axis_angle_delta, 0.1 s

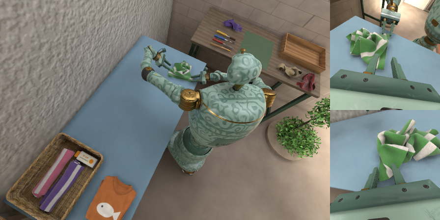R 481 47 22, 23 83 -50, 96 -27 0, 36. L 541 262 114, -22 -79 -57, -96 27 0, 36. Base. Camera -332 506 1148, 41 -15 -90, -10 -99 12

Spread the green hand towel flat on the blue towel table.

right position: 0.0 0.1 -0.4; rotation: -0.65 -0.49 -0.58 0.1
left position: 0.0 0.0 0.0
base: 0.0 0.0 0.0
